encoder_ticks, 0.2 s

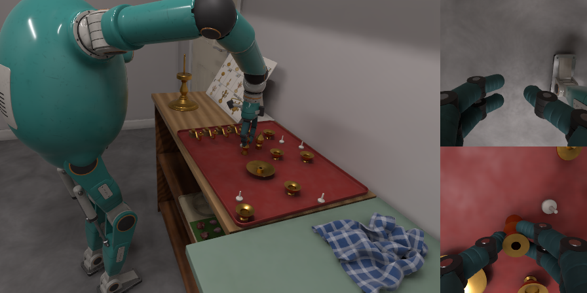R joints 94 99 -116 106 100 -55 -4, 356 -481 879, 1 1 -100, 92 40 2, 9, tips 0 -15 146, 12 11 148, -12 13 147. L joints 23 44 -97 70 -158 27 -7, 129 329 426, 1 0 -100, 0 -100 0, 20, tips 0 19 146, 12 -18 147, -12 -18 147. Torso joints 487. Base. Camera -337 -1010 1314, 64 60 -48, 71 -70 8
3116,3171,734,3255,3183,1420,1998,9,0,-15,146,12,11,148,-12,13,147,2314,2544,942,2849,249,2356,1964,20,0,19,146,12,-18,147,-12,-18,147,487,0,0,2048

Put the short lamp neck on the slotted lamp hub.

3123,3179,740,3260,3184,1407,1997,0,0,-9,144,12,6,145,-12,10,146,2314,2544,942,2849,248,2356,1964,20,0,19,145,12,-18,147,-12,-18,147,487,0,0,2048
